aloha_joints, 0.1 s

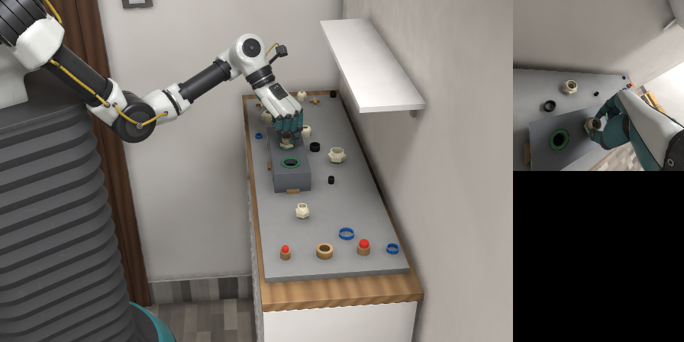R joints 30 0 77 -36 -96 71, 527 -331 96, 1 1 -100, 21 -98 0, 10, tips 15 29 124, 15 64 125, 7 45 63, -10 43 56, -22 42 51. Torso joints 440. Base. Camera -230 -1314 796, 47 70 -54, 82 -58 -3
[0.515, 0.001, 1.347, -0.628, -1.668, 1.236, 0.10, 0.015, 0.029, 0.124, 0.015, 0.064, 0.125, 0.007, 0.045, 0.063, -0.010, 0.043, 0.056, -0.022, 0.042, 0.051, 0.440, 0.000, 0.000, 0.000]

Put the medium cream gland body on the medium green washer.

[0.582, -0.011, 1.231, -0.671, -1.755, 1.425, 0.00, 0.015, 0.032, 0.124, 0.016, 0.061, 0.125, 0.007, 0.045, 0.063, -0.010, 0.044, 0.055, -0.021, 0.041, 0.051, 0.440, 0.000, 0.000, 0.000]
